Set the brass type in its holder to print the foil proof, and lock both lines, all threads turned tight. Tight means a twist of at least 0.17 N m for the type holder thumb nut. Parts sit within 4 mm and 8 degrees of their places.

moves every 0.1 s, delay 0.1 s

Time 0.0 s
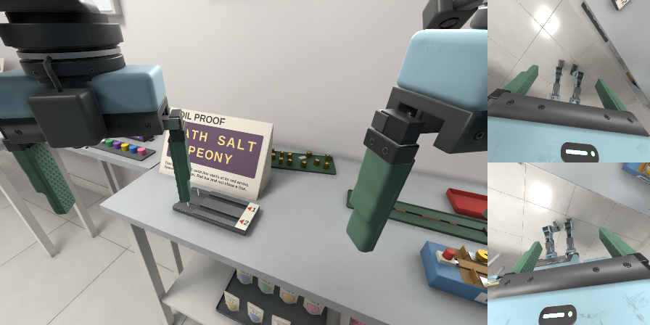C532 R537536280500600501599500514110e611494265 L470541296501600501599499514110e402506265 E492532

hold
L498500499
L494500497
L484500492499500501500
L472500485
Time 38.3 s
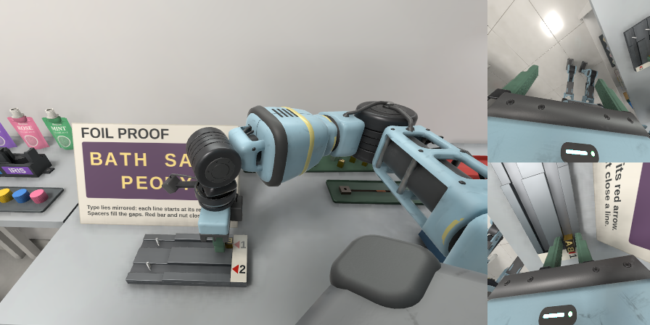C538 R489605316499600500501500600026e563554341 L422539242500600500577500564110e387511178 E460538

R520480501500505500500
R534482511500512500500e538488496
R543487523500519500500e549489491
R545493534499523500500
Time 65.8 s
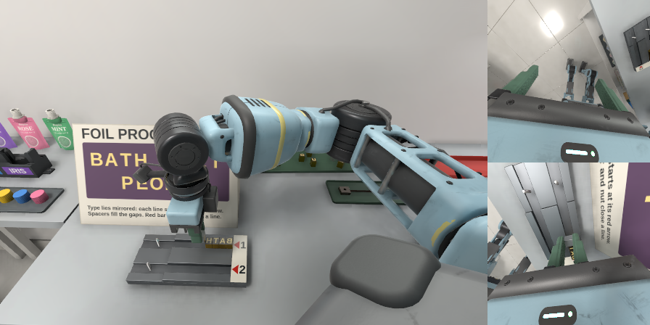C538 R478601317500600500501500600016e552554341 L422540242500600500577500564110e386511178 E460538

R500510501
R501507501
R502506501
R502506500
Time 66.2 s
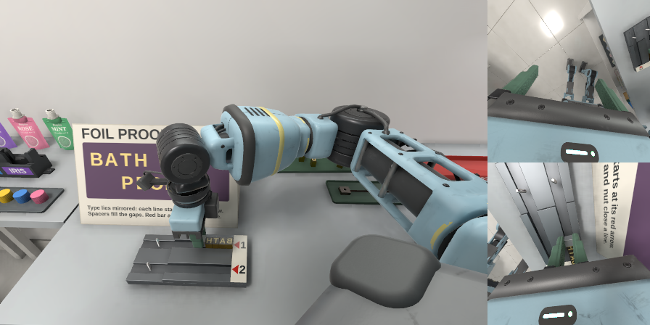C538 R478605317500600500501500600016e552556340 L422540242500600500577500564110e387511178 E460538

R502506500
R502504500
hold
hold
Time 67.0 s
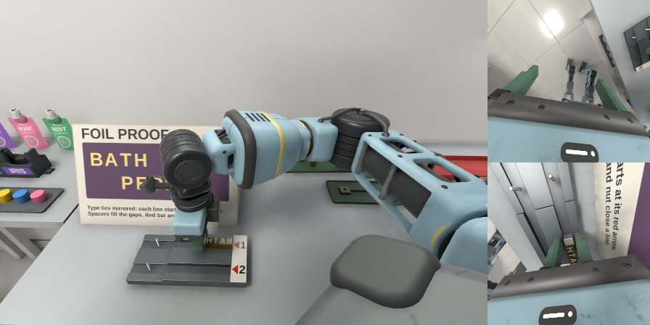C538 R479607317500600500502500600026e552557340 L422540242500600500577500564110e386511178 E460538

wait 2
R500495500500500500497
R501489500
R505480501500503500500
R513472504500508500500
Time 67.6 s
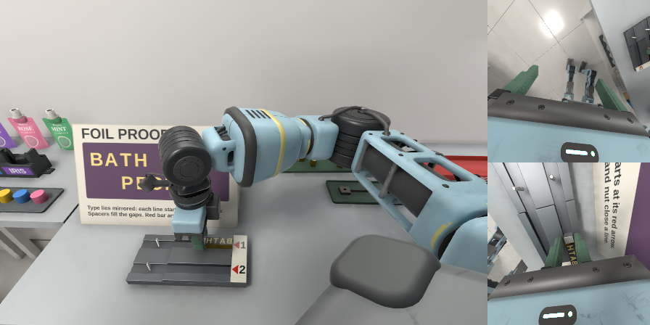C538 R479605317500600500501500600023e552556340 L422540242500600500577500564110e387511178 E460538

R528465510500519500500
R543461517500529500500
R551464521499536500500e553480496
R551470524499539500500
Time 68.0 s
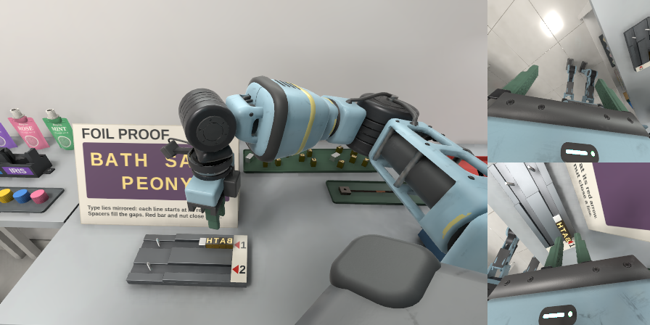C538 R493588322500600500535500594023e570547340 L422540242500600500577500564110e387511178 E460538

R547475528500541500500
R542479530500541499500
R537483532499541499500
R532487534499540500500
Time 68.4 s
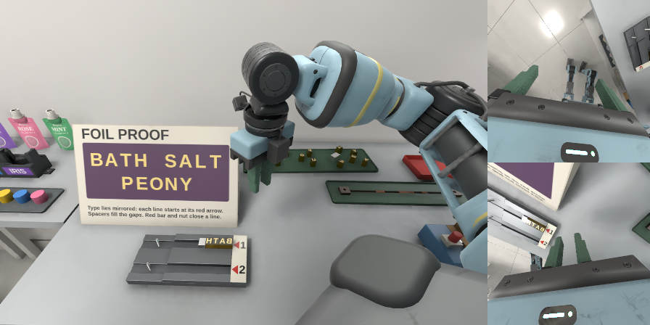C538 R513578335500600500583500556023e589544335 L422540242500600500577500564110e386511178 E460538

R527492536500540499500
R522496538500541499500
R516500540500541500500e507498497
R511503542500541500500e500498500
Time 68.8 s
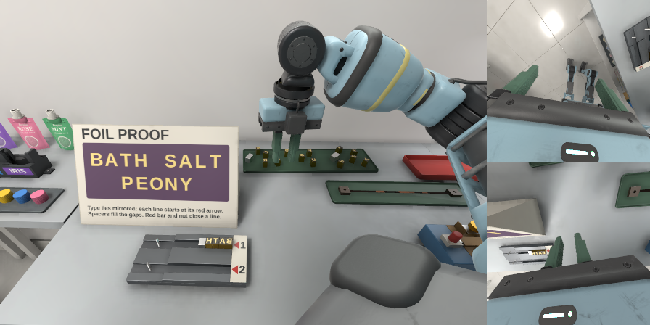C538 R523575349500600500600500505023e595544333 L422540242500600500577500564110e386511178 E460538

R506507544500540499500e494500503
R501512546500540499500
R496517548500541500500
R491523550500541500500
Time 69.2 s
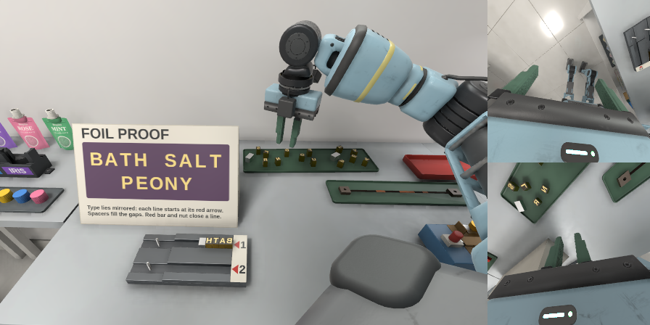C538 R526578370500600499580500440023e590544335 L422539242500600500577500564110e387511178 E460538

R485530552501540499500
R481536552501539499500
R480535546501533500500
R481532538501527500500e454506508
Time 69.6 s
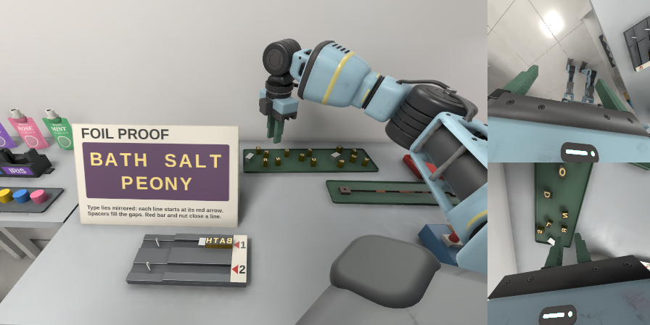C538 R520591392500600499532499405023e572548340 L422539242500600500577500564110e387511178 E460538

R483528531501522500500
R487521522501515500500
R491515512501508500500
R495507505
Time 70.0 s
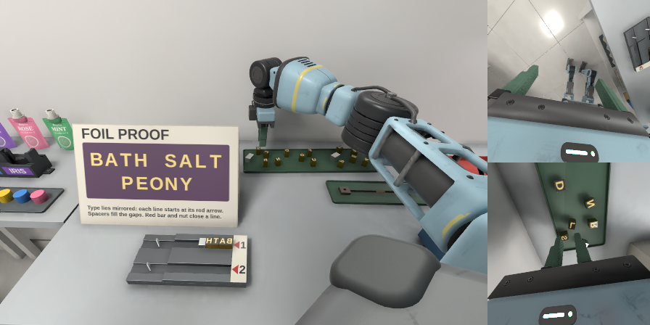C538 R514602404500600499503499400023e557550341 L422540242500600500577500564110e387511178 E460538

R498502501501500500500
hold
hold
R500506502500501500500
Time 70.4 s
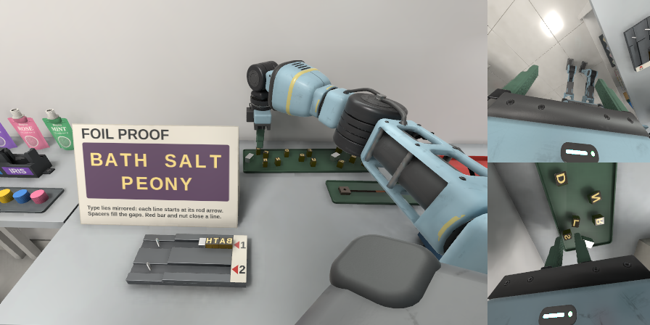C538 R513603405500600500502500400023e557550341 L422540242500600500577500564110e386511178 E460538

R500512503
R500514502
R499512501
R500509500
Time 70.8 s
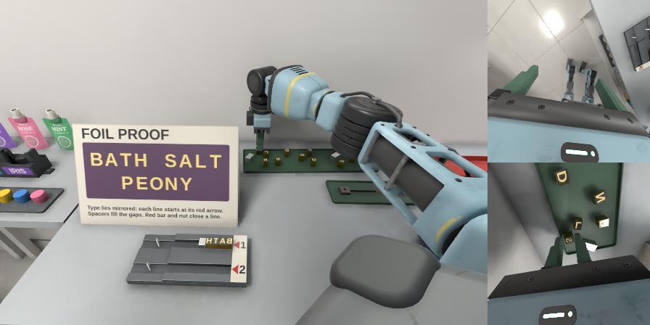C538 R513608406500600500501500400023e555553341 L422540242500600500577500564110e387511178 E460538

R500505500
R500502500
hold
R500500500500500500477
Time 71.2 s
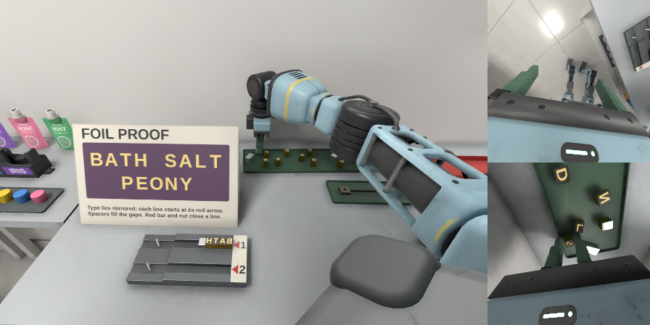C538 R513610406500600500501500400023e555553341 L422540242500600500577500564110e386511178 E460538

hold
hold
hold
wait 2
R500496500
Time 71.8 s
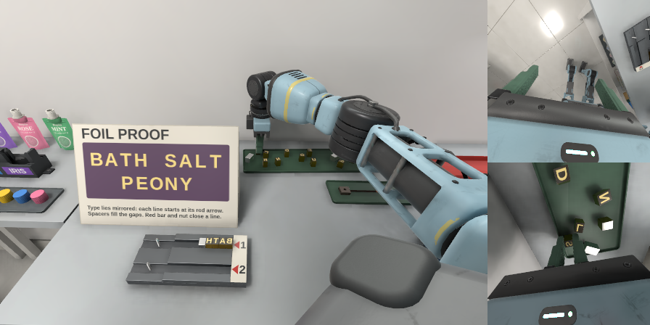C538 R513610406500600500501500400016e555553341 L422540242500600500577500564110e387511178 E460538

R500492500
R500486499
R501480497500499500500
R506471488500493500500
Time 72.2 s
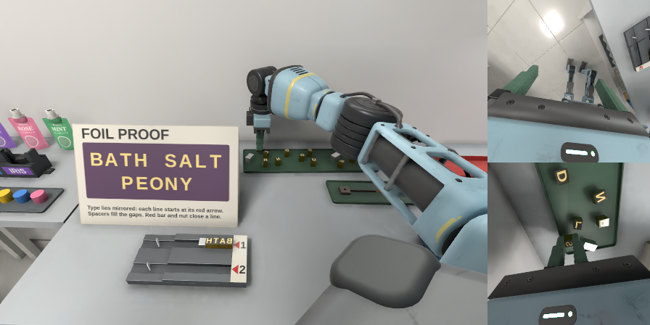C538 R513606405500600500502500400016e556552341 L422540242500600500577500564110e387511178 E460538

R510466477500485500500e537486500
R515466467500477500500
R516468460499472500500
R515470455499469500500
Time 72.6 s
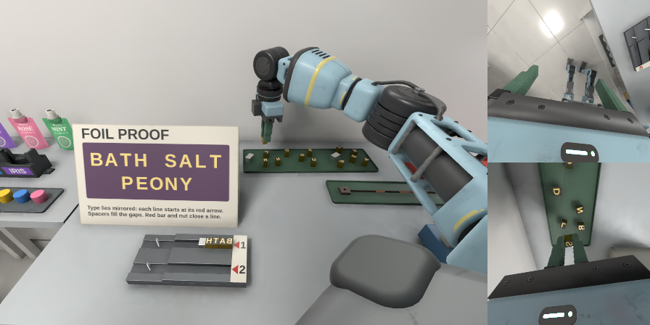C538 R518591395500600501527501404016e570547340 L422540242500600500577500564110e386511178 E460538

R514472449499463500500
R512474444499457500500
R507478444499455500500e530493489
R501483446499456500500
